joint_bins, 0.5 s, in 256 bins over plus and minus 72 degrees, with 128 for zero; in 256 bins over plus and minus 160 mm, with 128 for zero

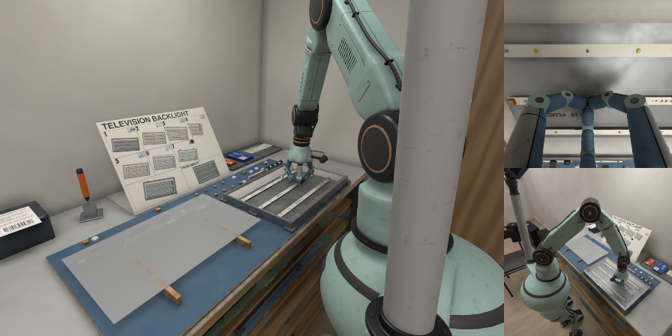R joints 41 37 110 10 27 -109, 336 -311 24, 0 0 -100, 51 86 0, 6, tips 0 -12 133, 9 5 133, -9 5 133. Torso joints 287. Base. Camera -83 498 440, 58 -73 -37, -78 -62 1

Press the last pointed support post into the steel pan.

127 124 124 125 136 132 42 128 122 128 134 131 128 122 132 128 128 128 128 128
